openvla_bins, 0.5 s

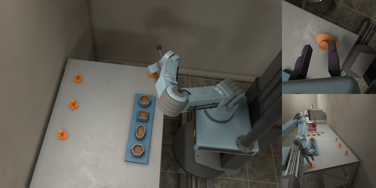R 90 -150 1508, -29 6 96, 87 -40 29, 34. Base. Camera 1276, 6 -52 -85

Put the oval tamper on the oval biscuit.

125 137 143 128 128 128 120 128 128 128
